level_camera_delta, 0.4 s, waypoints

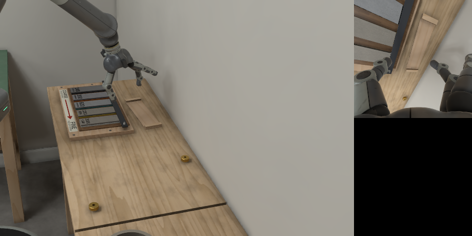R -169 779 1685, 26 95 15, 75 -30 59, 101, tips 0 -68 176, 30 124 157, 0 56 178, -30 125 157. Base. Camera 911, 2 47 88, 100 -4 0

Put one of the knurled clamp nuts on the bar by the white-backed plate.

R541499444495468466468t500515499i500500500m500480500 B500500500
